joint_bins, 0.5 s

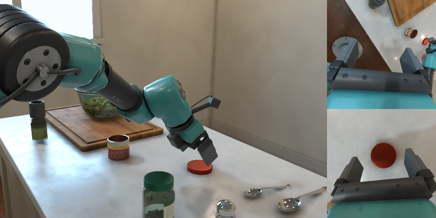R joints -4 52 74 -54 34 -126, 869 -274 55, 51 -14 -85, -27 -96 -1, 94. L joints -24 14 105 -32 51 -103, 589 170 286, 38 -4 -92, 57 -78 27, 94. Camera 173 -749 406, 73 62 -27, 65 -76 1

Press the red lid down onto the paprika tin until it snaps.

132 140 118 126 124 127 255 128 128 128 128 128 128 255
